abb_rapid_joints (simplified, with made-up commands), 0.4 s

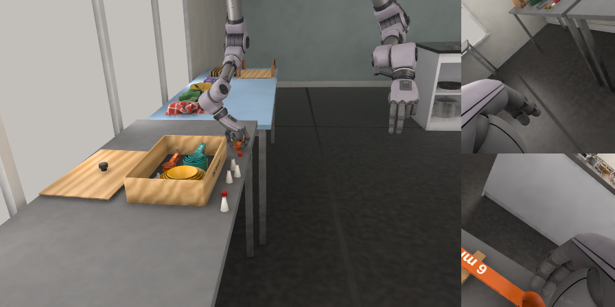R joints -23 1 86 41 -72 -111, 154 -177 25, 0 0 -100, -9 100 0, 38, tips 15 22 124, 23 75 125, 5 74 125, -11 40 65, -27 38 59. L joints -30 31 112 17 -43 16, 331 400 211, 0 0 -100, -100 0 0, 96, tips 15 10 123, 26 -104 125, 5 -104 125, -11 -40 66, -27 -38 59. Torso joints 789. Base. Camera 1503 261 573, -87 -30 -38, -31 95 -4
T_ROB_R: MoveAbsJ [-22.7,1.2,85.7,40.6,-71.7,-110.7], v10, fine, tool0;
T_ROB_R: g_MoveTo 37.7;
T_ROB_R: Set_thumb [15.4,21.8,123.7];
T_ROB_R: Set_index [23.0,74.6,125.0];
T_ROB_R: Set_middle [5.0,74.4,124.6];
T_ROB_R: Set_ring [-11.3,40.1,65.4];
T_ROB_R: Set_little [-27.1,37.8,59.0];
T_ROB_L: MoveAbsJ [-30.2,30.9,111.8,17.1,-43.1,16.5], v10, fine, tool0;
T_ROB_L: g_MoveTo 96.0;
T_ROB_L: Set_thumb [14.6,10.5,123.3];
T_ROB_L: Set_index [25.8,-104.0,124.9];
T_ROB_L: Set_middle [5.0,-103.9,125.3];
T_ROB_L: Set_ring [-11.3,-40.3,66.2];
T_ROB_L: Set_little [-27.0,-37.6,59.1];
Set_torso [788.9];
Set_base [0.0,0.0,0.0];

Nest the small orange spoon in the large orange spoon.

T_ROB_R: MoveAbsJ [-22.5,1.2,84.8,40.6,-71.1,-111.1], v10, fine, tool0;
T_ROB_R: g_MoveTo 41.6;
T_ROB_R: Set_thumb [15.3,20.1,124.4];
T_ROB_R: Set_index [23.1,75.3,125.1];
T_ROB_R: Set_middle [5.0,74.2,125.4];
T_ROB_R: Set_ring [-11.4,39.9,65.4];
T_ROB_R: Set_little [-27.1,37.6,60.0];
T_ROB_L: MoveAbsJ [-30.2,30.9,111.8,17.2,-43.1,16.5], v10, fine, tool0;
T_ROB_L: Set_thumb [14.8,11.0,123.4];
T_ROB_L: Set_index [25.4,-104.2,125.3];
T_ROB_L: Set_middle [5.0,-103.2,125.3];
T_ROB_L: Set_ring [-11.3,-40.3,66.3];
T_ROB_L: Set_little [-27.1,-37.6,59.2];
Set_base [0.0,0.1,0.0];
